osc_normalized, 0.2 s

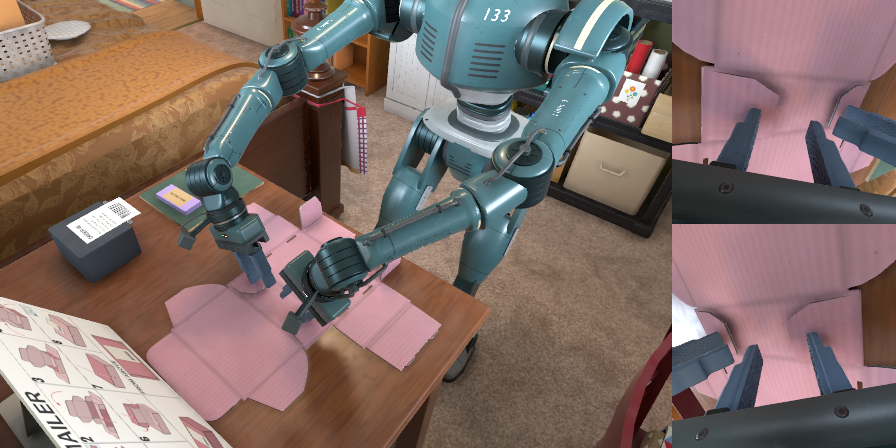R 620 -53 33, -1 49 -87, 0 -87 -49, 44. L 618 39 34, 0 -50 -87, 0 -87 50, 44. Base. Camera 969 447 724, -54 -49 -68, -67 74 0

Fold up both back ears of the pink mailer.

[0.001, -0.016, 0.035, -0.028, 0.001, -0.001, 0.20, -0.001, 0.020, 0.049, 0.043, -0.004, 0.001, 0.19, 0.000, 0.000, 0.000]
